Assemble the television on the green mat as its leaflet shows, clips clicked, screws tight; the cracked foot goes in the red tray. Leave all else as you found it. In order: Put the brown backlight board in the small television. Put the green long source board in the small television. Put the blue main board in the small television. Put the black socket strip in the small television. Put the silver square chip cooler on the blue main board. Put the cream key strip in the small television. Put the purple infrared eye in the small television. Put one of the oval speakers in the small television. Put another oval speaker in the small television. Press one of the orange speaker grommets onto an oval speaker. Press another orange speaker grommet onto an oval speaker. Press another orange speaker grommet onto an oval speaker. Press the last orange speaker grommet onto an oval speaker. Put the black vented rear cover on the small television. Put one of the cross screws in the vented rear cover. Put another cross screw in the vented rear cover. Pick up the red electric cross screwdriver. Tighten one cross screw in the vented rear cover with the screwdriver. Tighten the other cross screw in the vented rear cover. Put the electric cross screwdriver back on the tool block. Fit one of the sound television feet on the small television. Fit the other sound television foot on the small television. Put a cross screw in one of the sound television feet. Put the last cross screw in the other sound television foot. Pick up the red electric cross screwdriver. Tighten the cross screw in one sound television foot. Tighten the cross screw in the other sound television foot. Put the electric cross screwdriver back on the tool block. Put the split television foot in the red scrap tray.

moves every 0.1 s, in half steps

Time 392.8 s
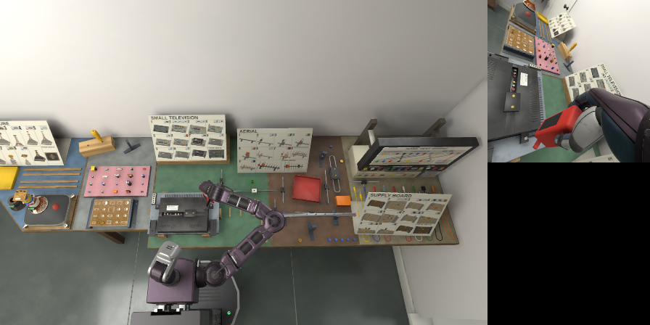C564 R460859377506600504427502569036t512515605i517564605m503564605r489564602l477559592e536818331

R495504497
R496504498
R497504496
hold
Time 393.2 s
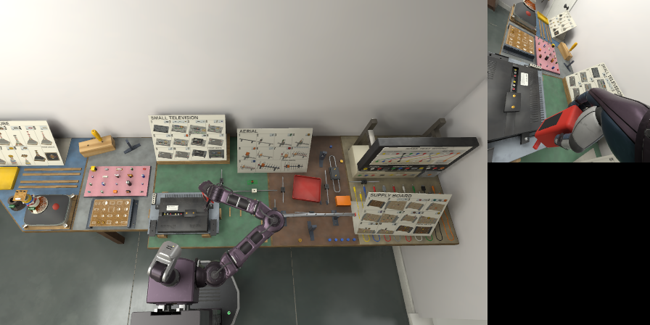C564 R460860377506600504427502569036t512515605i517564605m503564605r489564602l477559592e535818332

R496502498
R498502499
R498502499
R499502497
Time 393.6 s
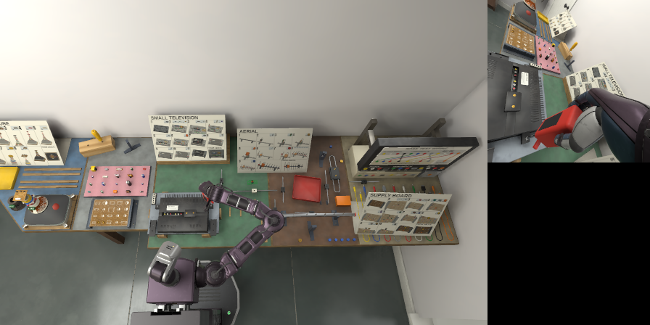C564 R460861377506600504427502569036t512515605i517564605m503564605r489564602l477559592e535819332

Rt504535487i501481496r499495499
R497502496
hold
R496502498
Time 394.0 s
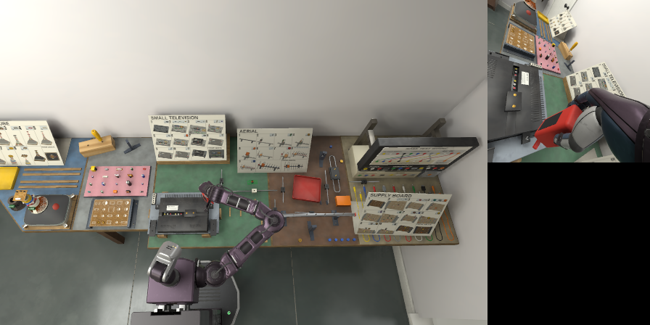C564 R460862377506600504427502569036t513515605i518564605m503564605r488564602l477559592e536819332

R498502499
R498504499
R498498499
hold
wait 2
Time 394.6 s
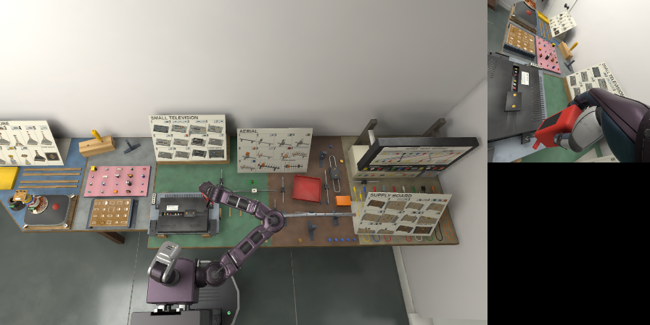C564 R460862377506600504427502569036t513515605i518564606m503564605r488564602l477559592e535819332

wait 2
R498500499
R498504499
R498506499t501535487
R499508497
hold
R498510499
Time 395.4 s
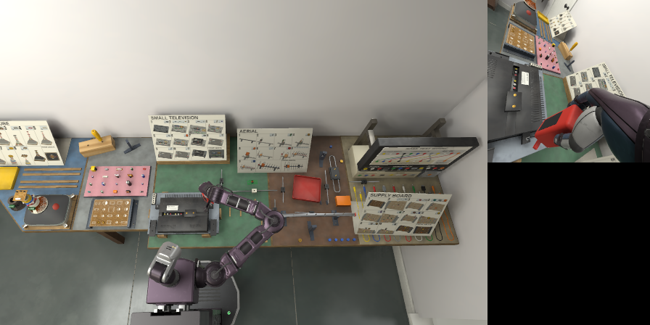C564 R460862377506600505427501569036t512515605i518564605m503564605r488564602l477559592e536820332

hold
hold
hold
R500510500
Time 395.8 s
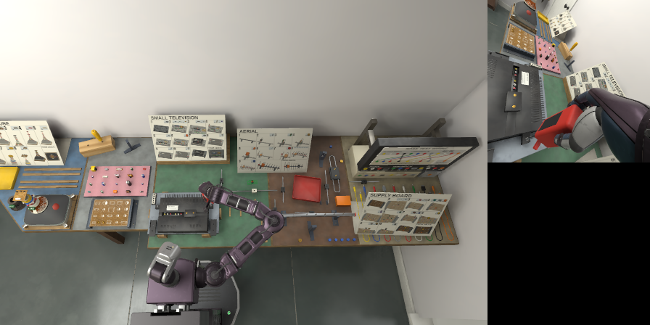C564 R460862377506600505427501569036t512515604i518564605m503564605r488564602l477559592e535820332

hold
hold
hold
R500510500
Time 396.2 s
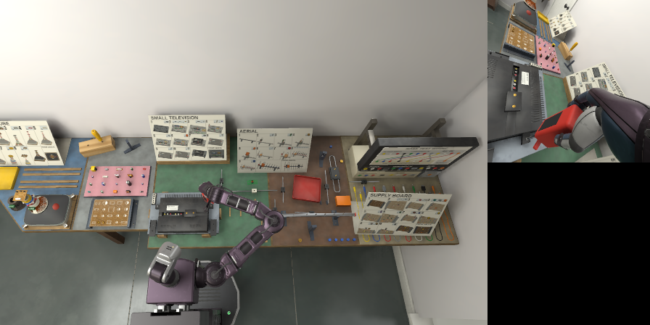C564 R460862377506600505427501569036t512515604i518564605m503564605r488564602l477559592e536820332

hold
hold
R498510499
hold
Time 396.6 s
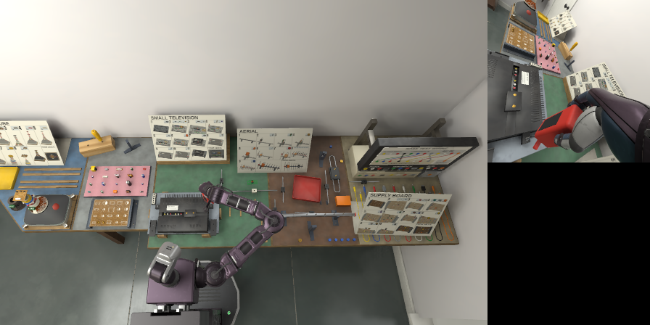C564 R460862377506600505427501569036t512515604i518564605m503564605r488564602l477559592e536820332

R498512499
hold
R500510500
hold
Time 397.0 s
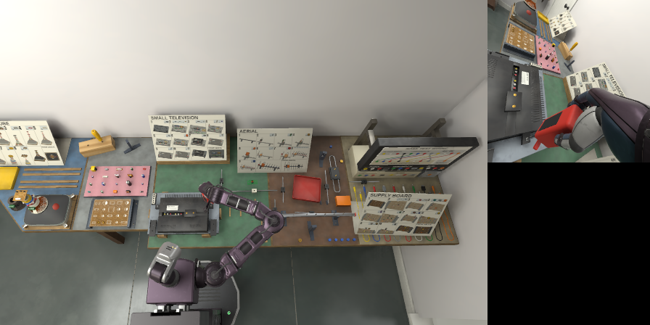C564 R460862377506600505427501569036t512515604i518564605m503564605r488564602l477559592e535820332

R500510500
hold
hold
hold
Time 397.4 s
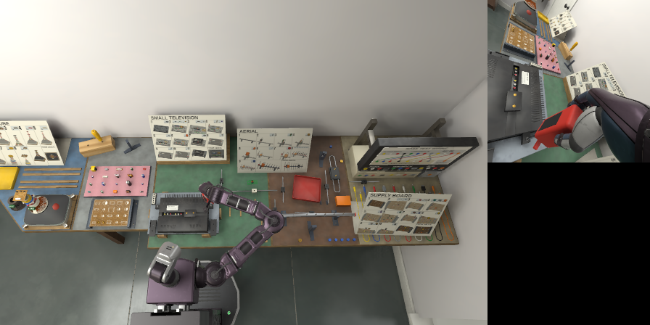C564 R460863377506600505427501569036t512515604i518564605m503564605r488564602l477559592e536820332

R500510500r502495499
R500512500
hold
R498510499
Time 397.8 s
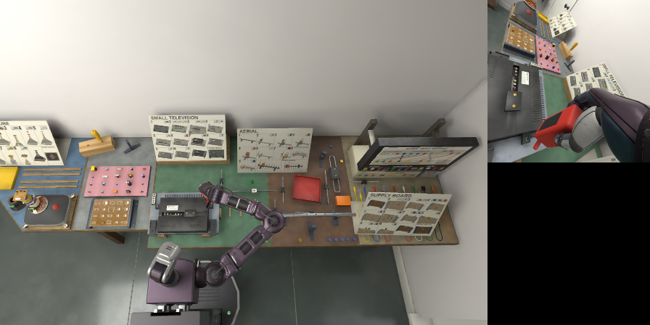C564 R460863377506600505427501569036t512515604i519564605m503564605r490565602l477559592e536820332

hold
hold
R500510500
hold
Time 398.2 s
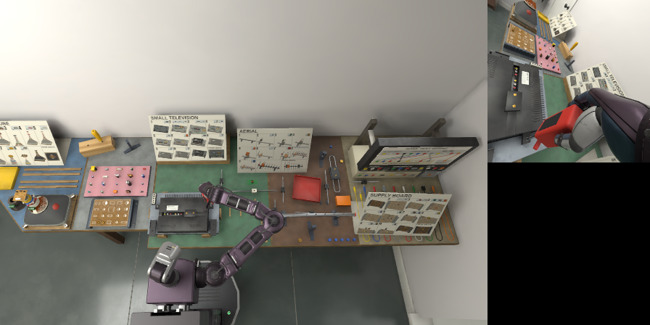C564 R460863377506600505427501569036t512515604i519564605m503564605r490565602l477559592e535820332

hold
R500510500
hold
Rt504535487r500495499
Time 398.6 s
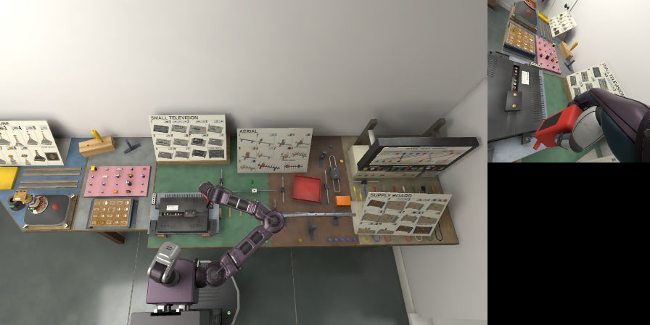C564 R460863377506600505427501569036t512515604i519564605m503564605r490565602l477559592e536820332

R498512499
hold
hold
R500508500
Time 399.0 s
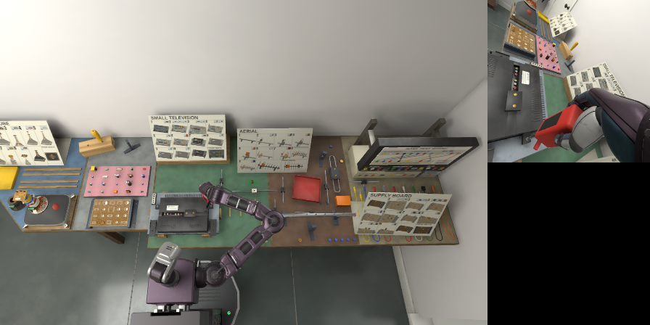C564 R460863377506600505427501569036t512515604i519564605m503564605r490565602l477559592e536820332

R500510500
R500510500500502500500
hold
Rt510536487i498484496r500494499
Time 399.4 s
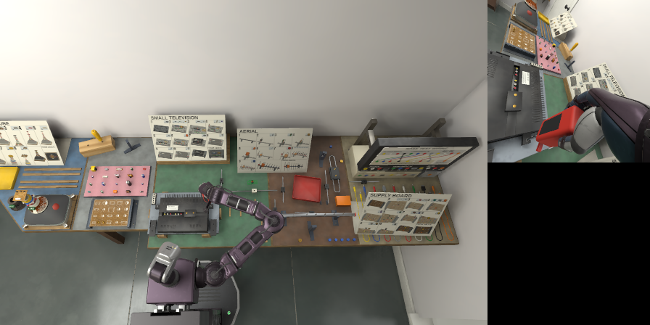C564 R460863377506600505427501568035t504515603i520561605m504565605r490568602l477559592e536820332

R502510501t514536487i497485496
Rt519536487i497487496m498486496
hold
R501510503t524537487i498488497r499493499
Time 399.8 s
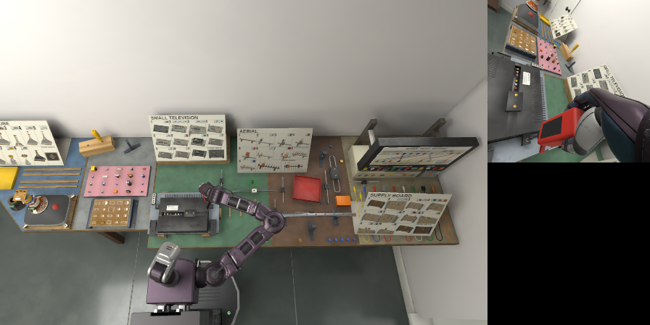C564 R459864377505600506426500567035t499515603i518559604m504565605r489569602l477559592e536821332

Rt525538486
hold
R502510501
hold
Rt525538486
hold
R502508501
R502504501
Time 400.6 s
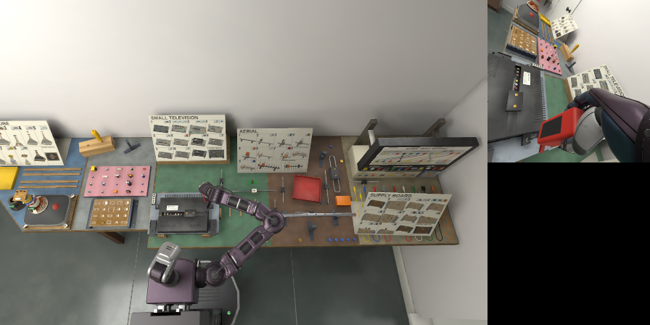C564 R460864377505600506426500567035t501515603i518560605m504565605r488568602l477559592e536821332

R502502501498498499500
R502502501498486499500
R503500499498478499500
R503498499500474500500
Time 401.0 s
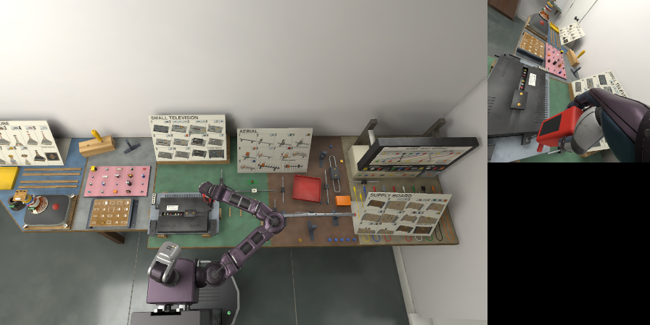C564 R460863377505600505417501556036t506515604i518562605m504565605r488567602l477559592e536821331

R501498498500472500500t521538485i498485496m498487497
R501496498500470500500
R500494496500472500500
R499494497500474500500
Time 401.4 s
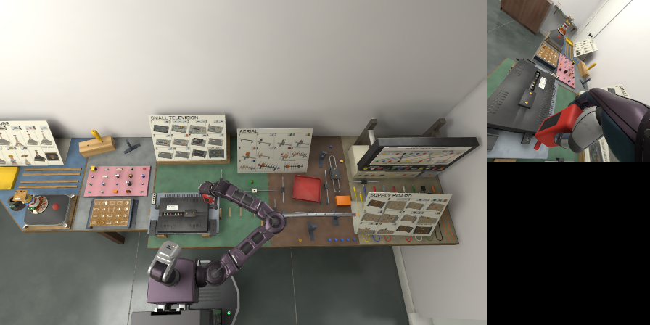C564 R461863377504600506408501539036t513516604i517564605m502565605r488565602l477559592e537822331

R499494497500476500500t514536485i499481495m500488497r501496500
R499492497502476501500
R500492496502476501500
R500492496502476501500
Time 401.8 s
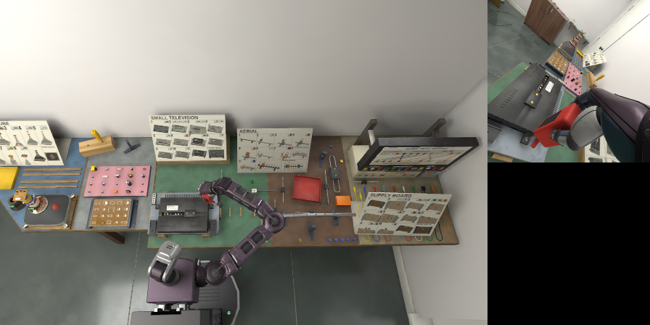C564 R461863377502600506402501522035t520517604i516565605m501564605r488563602l477559592e536824332

R499490497500478500500t506534486i500479495m501489497r501497500
R499490497500482500500
R498488495500488500500t501533487i501478495r501497500e496490503
R498486495502494501500t499532488
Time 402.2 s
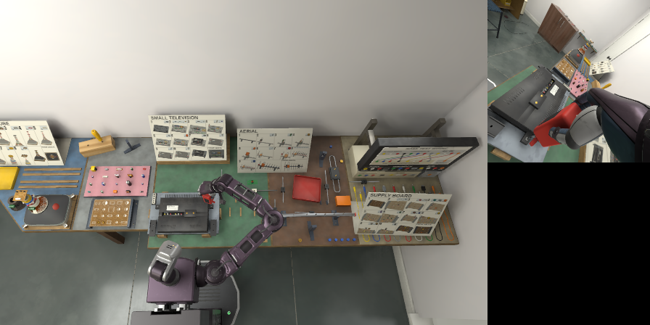C564 R461863377502600506400501508034t524518604i515566605m501563605r489560602l477559592e535824333

Rt497532488i502477495r500497500
Rt496532487i502477494
Rt494532487m502490496
Rt493532487i501476494r501497499
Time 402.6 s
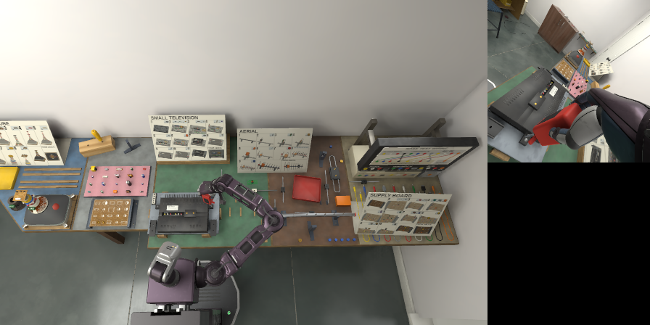C564 R461861376501600507400500508034t523518604i516566605m502563605r489560602l477559592e535823333

R498500499498500499500
Rt493533487r501496499
Rt493533487i500477494r501496499
R496492498
